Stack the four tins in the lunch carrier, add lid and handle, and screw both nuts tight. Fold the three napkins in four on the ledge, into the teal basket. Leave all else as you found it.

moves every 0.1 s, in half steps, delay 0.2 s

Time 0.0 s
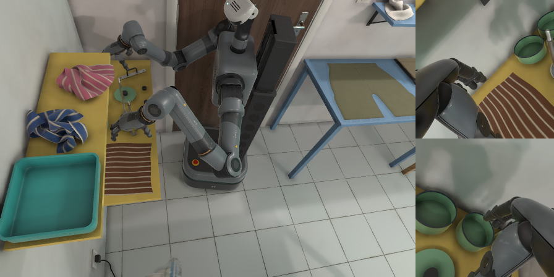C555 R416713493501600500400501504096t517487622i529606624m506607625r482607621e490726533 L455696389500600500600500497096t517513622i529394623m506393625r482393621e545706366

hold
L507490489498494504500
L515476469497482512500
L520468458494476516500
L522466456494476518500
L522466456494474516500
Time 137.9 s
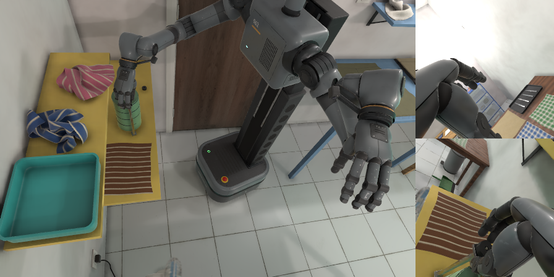C555 R446695426499600496481495402033t517522624i526571625m506571624r487540566e497669524 L584608308484587452527550582096t517513622i529394623m506393625r482393621e647654364

hold
hold
R498500502t499503500i500498500m500498500
Rt499505500i500495500m500496500
R498500502500502500500t500505500m500496500
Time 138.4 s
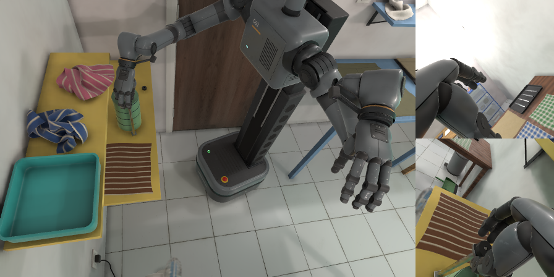C555 R446695426499600496483496402033t517522624i526571625m506571624r487540566e496669524 L584608308484587452527550582096t517513622i529394623m506393625r482393621e647654364

Rt500505500i500495500m500496500
Rt500499500i500495500m500496500
Ri500495500m500496500
Ri500495500m500496500
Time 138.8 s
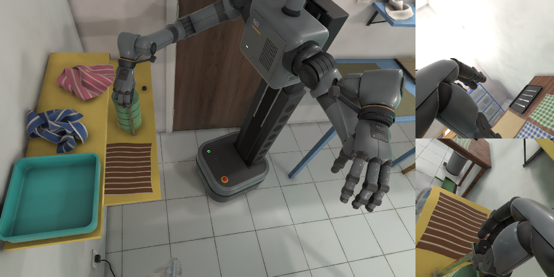C555 R446695426499600496482496402024t517526624i525566625m506567624r487540566e496669524 L584608308484587452527550582096t517513622i529394623m506393625r482393621e647654364

R500502500500502500500i500500499m500496500
R500500500500516500500i500501500m500495500
R502500500500530500500t501508499i500496499m500498499
R502500500500538500500t501513497i499493499m500496498r500500497
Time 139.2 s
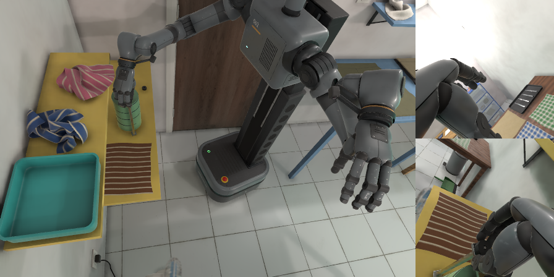C555 R446695426499600496482495402021t517525624i525562625m506563624r487540566e496669524 L584608308484587452527550582096t517513622i529394623m506393625r482393621e647654364

R502502500500538500500t501509498i500495499m500498498
R500500500500538500500t501509498i500496499m500495498r500500497
R500500500500538500500t501510497i500495498m500494497r500500497
R500500500500540500500t502511497i500494498m500493497r500500497
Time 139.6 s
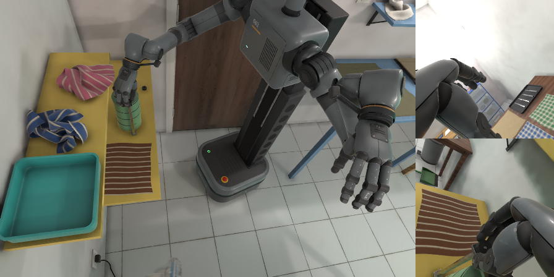C555 R446695426498600496455496411018t516528623i525561624m506563625r487540564e500673524 L584608308484587452527550582096t517513622i529394623m506393625r482393621e647654364

R500500500500540500500r500500497
R500500500500538500500r500500497
R500500500500538500500
R500500500500538500500r500501498
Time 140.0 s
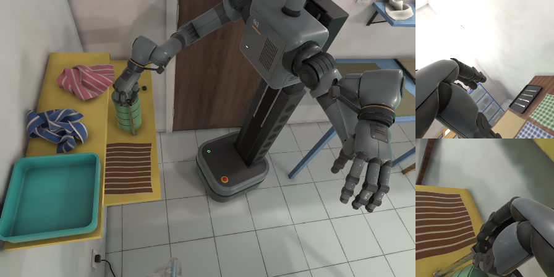C555 R446695426497600497433496426017t516528623i525561624m506563624r487540561e501676522 L584608308484587452527550582096t517513622i529394623m506393625r482393621e647654364

R500500500500538502500
R500500500502538502500r500501499
R500500500502538500500r500501499
R500500500500538500500
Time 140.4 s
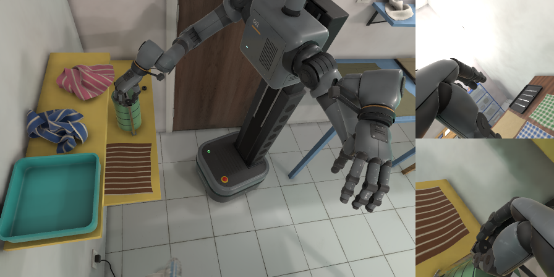C555 R446695425496600497413495451017t517528623i525561624m506563624r487541558e504678516 L584608308484587452527550582096t517513622i529394623m506393625r482393621e647654364

R500500500500538500500e501498472
R500500500500538500500
R500498500500540500500m500494498r500501499
R500498500500540500500
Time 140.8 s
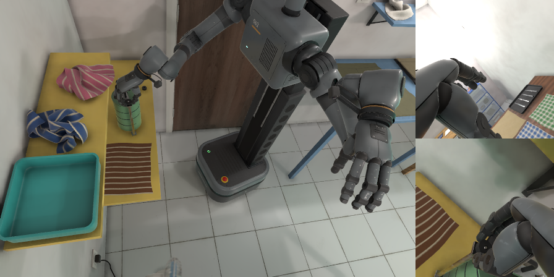C555 R445695425496600499403496477017t517528623i525561624m506563624r487542557e505678510 L584608308484587452527550582096t517513622i529394623m506393625r482393621e647654364

R500500500500538500500
R502500500500538500500
R502498500502538500500
R500498500502538500500t502512497i499493498m500493497
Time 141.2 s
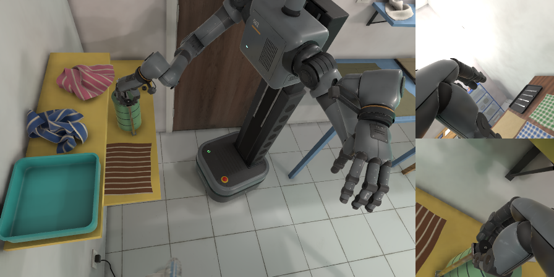C555 R445695425496600500400496506017t517528623i525561624m506563624r486543556e506678502 L584608308484587452527550582096t517513622i529394623m506393625r482393621e647654364

R500498500500538500500t502514497i499492498m500492497
R500498500500540500500t502512497i499493498m500493497
R500498500500536500500t501511497i500494498
R502498500500522500500t502513497i499493498
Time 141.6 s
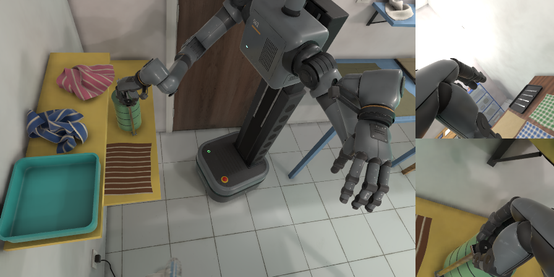C555 R445695425496600501406496535017t517528623i525561624m506563624r486543556e507676493 L584608308484587452527550582096t517513622i529394623m506393625r482393621e647654364

Rt502511497i500494498
hold
Rt502513497i499493498
Rt501507498i500495498m500495498
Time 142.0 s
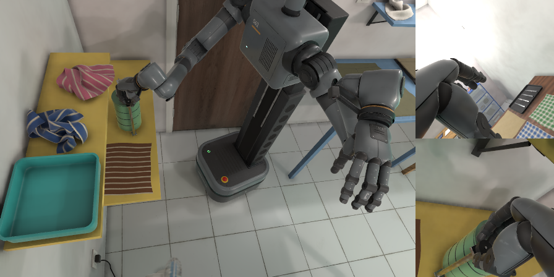C555 R445695425496600502412496547017t516528623i525561624m506563624r486543556e508675490 L584608308484587452527550582096t517513622i529394623m506393625r482393621e647654364

Rt500503499i500498499m500498499
Rt500499500i500501500m500501500
Rt500499500i500501500m500501500
Rt500498500i500502500m500502500
R500500500t500498500i500502500m500502500
Rt500495500i501507500m500506500r500499502
Rt500496500i501508500r500499505
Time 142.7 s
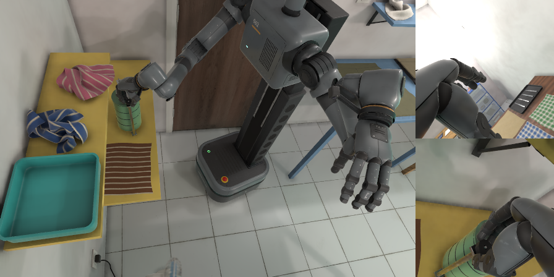C555 R445695425496600502412496547022t516526623i525564625m506566625r486543556e508675490 L584608308484587452527550582096t517513622i529394623m506393625r482393621e647654364

Rr500499505
Ri500502500r500499505
Rt501500500r500499505
Rr500499505
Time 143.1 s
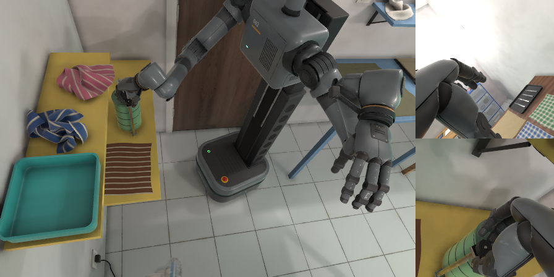C555 R445695425496600502412496547032t516522623i526571625m506571625r487541562e508674490 L584608308484587452527550582096t517513622i529394623m506393625r482393621e647654364

R500500500500498500500
R500500500500484500500
R500500500500470500500e490510535
R502500502500462500500
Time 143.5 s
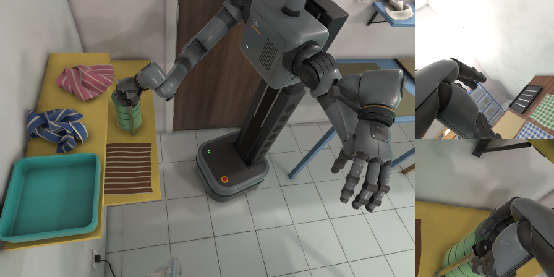C555 R445695425496600502410496543032t517522623i526571625m506571625r487540566e508675491 L584608308484587452527550582096t517513622i529394623m506393625r482393621e647654364

R502498502500462500500
R502500502500462500500
R500500500500460500500
R500500500500460500500
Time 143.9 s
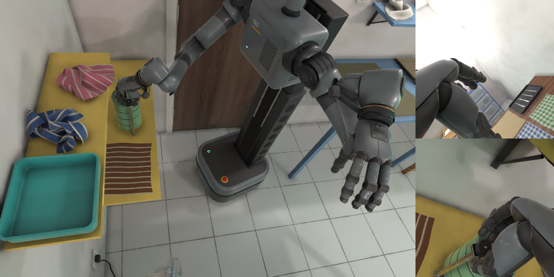C555 R446695425496600501401496516032t517522623i526571625m506571625r487540566e506677500 L584608308484587452527550582096t517513622i529394623m506393625r482393621e647654364

R500500500500462500500
R500500502498462500500
R500500502498462500500
R502500502500462500500
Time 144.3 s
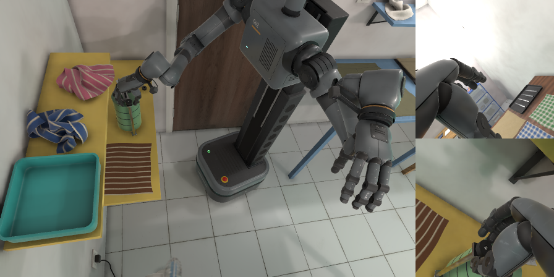C555 R446695425495600500401495486032t517522623i526571625m506571625r487540566e505679507 L584608308484587452527550582096t517513622i529394623m506393625r482393621e647654364

R502498500500462500500e492494535
R500500500500462500500
R500500502500462498500
R500500502500462498500
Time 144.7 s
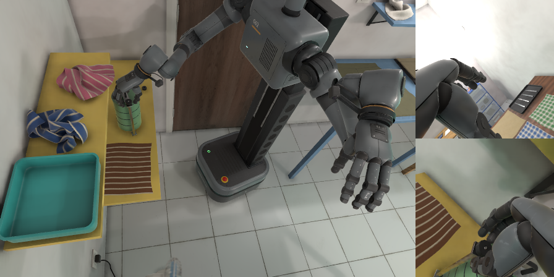C555 R446695425495600499409495459032t517522623i526571625m506571625r487540566e504678515 L584608308484587452527550582096t517513622i529394623m506393625r482393621e647654364

R500500500498462500500
R500500502498462500500
R500498502500462500500
R500500502500462500500
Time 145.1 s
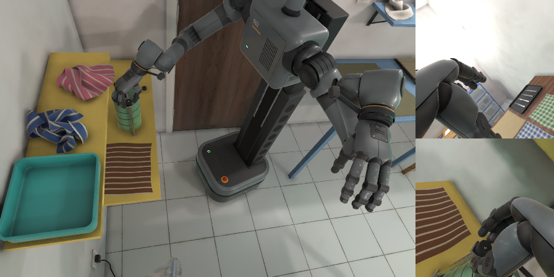C555 R446695425497600497422496437032t517522623i526571625m506571625r487540566e503677519 L584608308484587452527550582096t517513622i529394623m506393625r482393621e647654364

R500500502500462500500
R500498502500462500500
R500498500500460500500
R500500500498462498500
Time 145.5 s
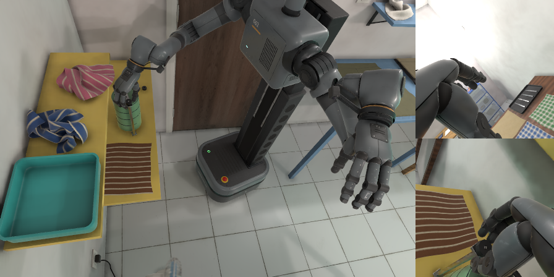C555 R446695426497600497443496418032t517522623i526571625m506571625r487540566e501675523 L584608308484587452527550582096t517513622i529394623m506393625r482393621e647654364

R500500502498462498500
R500500502500462500500
R500498502500464500500
R500500502500478500500
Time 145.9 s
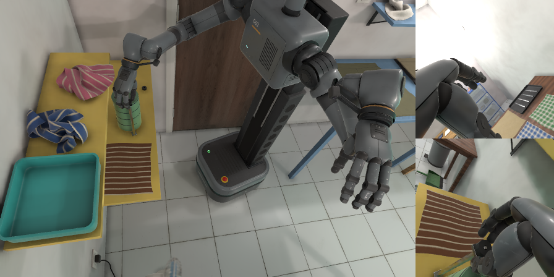C555 R446695426499600495473495404032t517522623i526571625m506571625r487540566e497670524 L584608308484587452527550582096t517513622i529394623m506393625r482393621e647654364

hold
hold
hold
Rt500504500i500495500m500494500
hold
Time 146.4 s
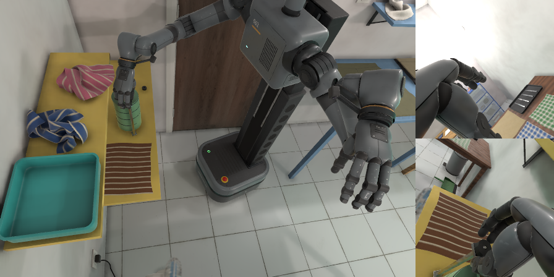C555 R446695426499600495482495402032t517522623i526571625m506571625r487540566e496669524 L584608308484587452527550582096t517513622i529394623m506393625r482393621e647654364

Ri500495500m500494500
Rt500503500i500495500m500494499
R500498500t500498500i500495500m500494500
Ri500495500m500495500
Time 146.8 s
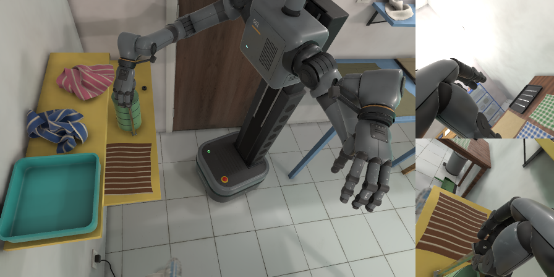C555 R446695426499600495482495402023t517525623i525566625m506565625r487540566e496669524 L584608308484587452527550582096t517513622i529394623m506393625r482393621e647654364

Rt499500500i500499500m500499500
R500500502500502500500t500508499i500497499m500497498r500500499
R500500502500516500500t501515497i500494498m500494497r500500497
R500500500500530500500t501516496i499493497m500493496
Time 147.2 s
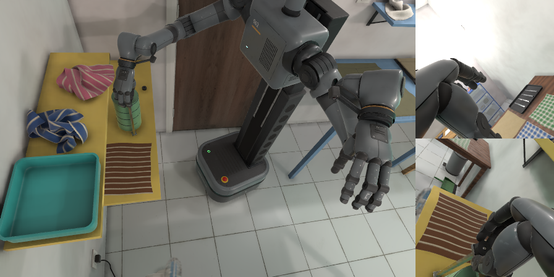C555 R446695426499600495482495402020t517525623i525562625m506562625r487540566e496669524 L584608308484587452527550582096t517513622i529394623m506393625r482393621e647654364

R500500500500538500500t501511497i500494498m500494497r500500497
R500500500500538500500t502512497i499493498m500493497r500500497
R500498500500538500500
R502498498500538500500r500500497
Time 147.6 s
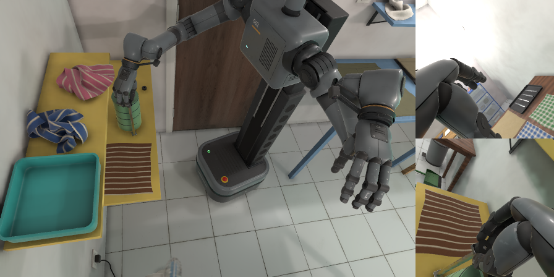C555 R446695426499600496461496408018t516527623i525562624m506561624r487541563e498671525 L584608308484587452527550582096t517513622i529394623m506393625r482393621e647654364

R502500498500540500500
R502500500500538500500t502513497m500492497r500501497
R502500500500538500500t502515496i499492497
R500500498502538500500t502517496i499491497m500491497r500501498
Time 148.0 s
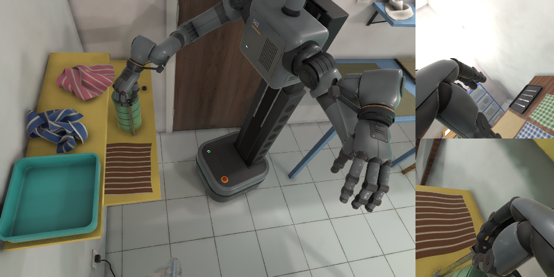C555 R446695426498600496433496425018t517527623i525561625m506561624r487541559e501675522 L584608308484587452527550582096t517513622i529394623m506393625r482393621e647654364

R500500498502538500500t502517495i499490497m500490496r500501498
R502498500500538502500
R502500498500540502500r500501499
R502500498500540500500
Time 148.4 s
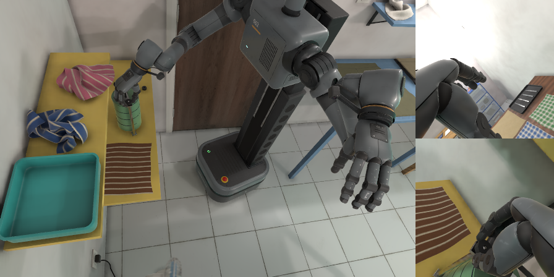C555 R446695426497600498417496444017t516528623i525561624m506561625r487542557e502677519 L584608308484587452527550582096t517513622i529394623m506393625r482393621e647654364

R502498498500538500500
R500498498502538500500
R500500498502538500500
R502498498500538500500e499494468
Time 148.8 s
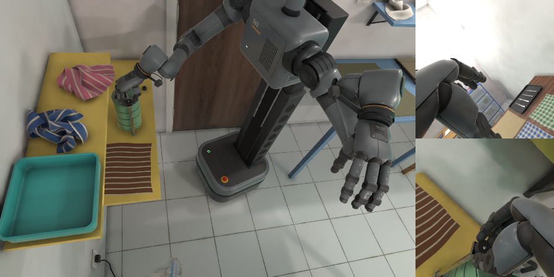C555 R445695426496600499403496474017t516528623i525561625m506561625r486543556e504678511 L584608308484587452527550582096t517513622i529394623m506393625r482393621e647654364

R502498498500538500500
R500500498500538500500
R500498498500538500500
R500498498500538500500
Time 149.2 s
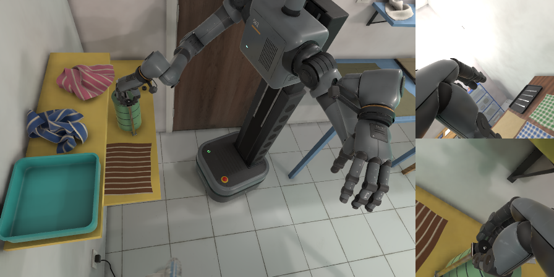C555 R445695426495600500400495503017t516528623i525561625m506561625r486543556e505678504 L584608308484587452527550582096t517513622i529394623m506393625r482393621e647654364

R500498498502538498500
R500498498502538498500
R500498498500538500500
R502498498500536500500
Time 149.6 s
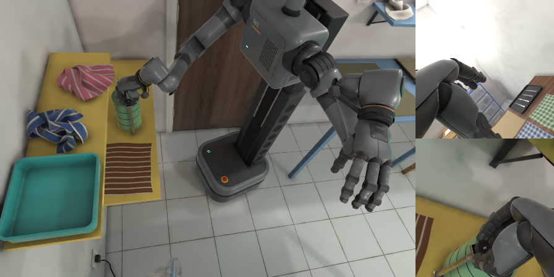C555 R445695426496600501404496528017t516528623i525561625m506561625r486543556e506676498 L584608308484587452527550582096t517513622i529394623m506393625r482393621e647654364

R502498498500522500500
hold
hold
Rt502513497i499493498m500493497
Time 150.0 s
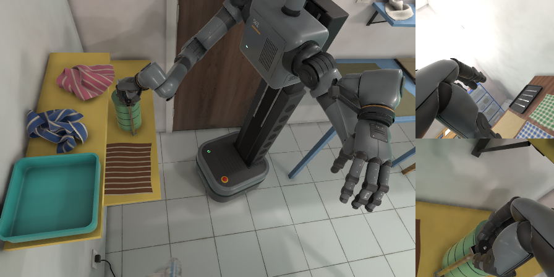C555 R445695426496600502412495547017t516528623i525561625m506561625r486543556e507674491 L584608308484587452527550582096t517513622i529394623m506393625r482393621e647654364

Rt501504499i500497499m500498499
Rt500499500i500501500m500501500
Rt500499500i500501500m500501500
Rt500498500i500501500m500501500
Rt500498500i500502500m500502500
Rt500494500i501507499m500507499r500499502
Rt500496500i501508499m500509499r500499505
Rt500498500i501506500r500497506
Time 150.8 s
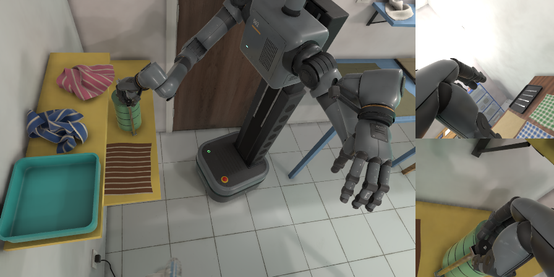C555 R446695425496600502412496547025t516524623i525566625m506566625r486543557e507674490 L584608308484587452527550582096t517513622i529394623m506393625r482393621e647654364

Ri500502500m500502500r500498506
R500500502500502500500r500499505
Rr500500504
R500500500500498500500m500499500
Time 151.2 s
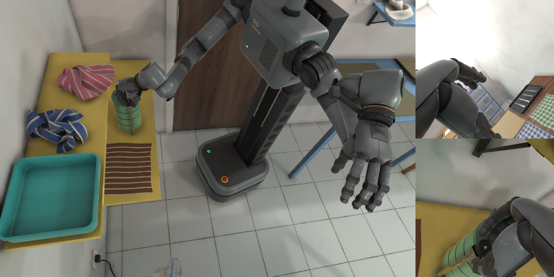C555 R446695425496600502412496547033t516522623i526572624m506572624r487540564e507674490 L584608308484587452527550582096t517513622i529394623m506393625r482393621e647654364

R500500500500484500500
R500500500500468500500
R500500502500462500500e490510541
R500500502500462500500
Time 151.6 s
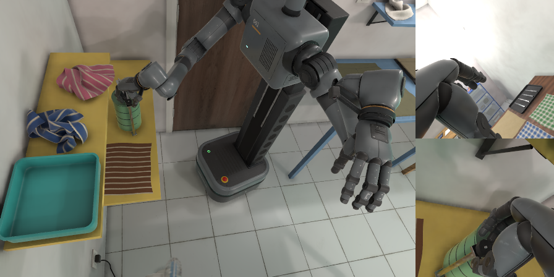C555 R445695425496600502407496536033t516522623i526571624m506571624r487540566e507676494 L584608308484587453527550582096t517513622i529394623m506393625r482393621e647654364

R502500500500462500500
R502500498500462500500
R502500500500462498500
R500500502500460498500
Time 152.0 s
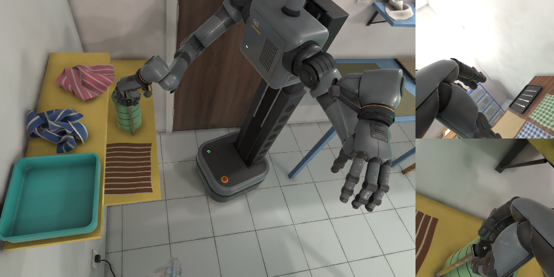C555 R446695425495600501400495509033t516522623i526571624m506571624r487540566e505677502 L584608308484587452527550582096t517513622i529394623m506393625r482393621e647654364

R500500502500462500500
R500500502498462500500
R500500500498462500500
R502500500500462500500
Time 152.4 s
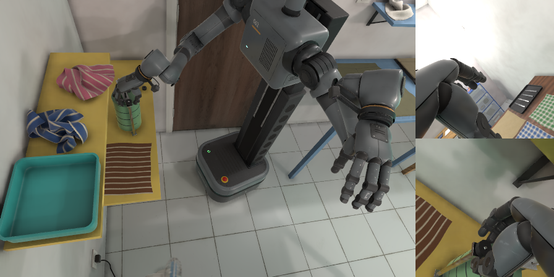C555 R446695425496600499402496480033t516522623i526571624m506571624r487540566e505678509 L584608308484587452527550582096t517513622i529394623m506393625r482393621e647654364

R502500500500462500500e490492535
R500500502500462500500
R500500502498462500500
R500500502498462498500
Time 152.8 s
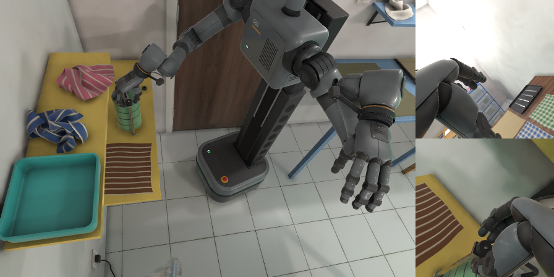C555 R446695425496600499412496452033t516522623i526571624m506571624r487540566e503677517 L584608308484587452527550582096t517513622i529394623m506393625r482393621e647654364

R500500502500462498500
R500498502500460500500
R500498500500460500500
R500500502500462500500
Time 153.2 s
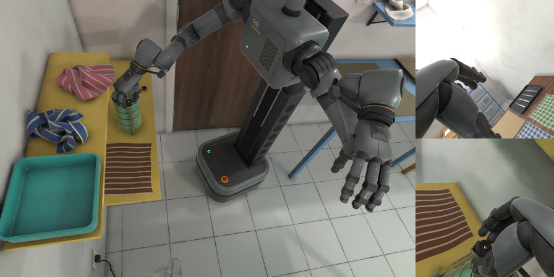C555 R446695425497600497430496429033t516522623i526571624m506571624r487540566e501675522 L584608308484587452527550582096t517513622i529394623m506393625r482393621e647654364

R500500502500464500500
R500500502498462498500
R500498502498462498500
R500500502500462500500
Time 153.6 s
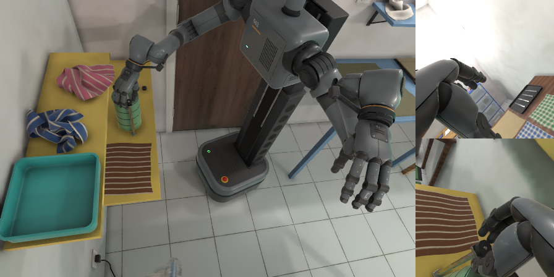C555 R446695426498600496453496412033t516522623i526571624m506571624r487540566e499672524 L584608308484587452527550582096t517513622i529394623m506393625r482393621e647654364

R500500500500462500500
R500498500500464500500
R500498500500478500500
hold
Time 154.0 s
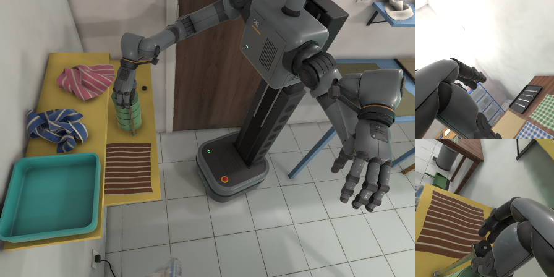C555 R446695426499600496479496402033t516522623i526571624m506571624r487540566e496668525 L584608308484587452527550582096t517513622i529394623m506393625r482393621e647654364

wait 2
R500500502t501504500i500496500m500495500
R500502502500498500500
Ri500496500m500495500
Rt500503500i500496500m500495500
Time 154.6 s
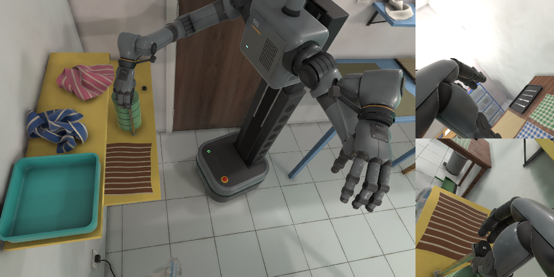C555 R446695426499600496482496402029t517524623i526569624m506569624r487540566e496668524 L584608308484587452527550582096t517513622i529394623m506393625r482393621e647654364

Rt500503500i500496500m500495500
Rt500498500i500496500m500495500
Ri500496500m500500499
R500500500500504500500i500496500m500501499
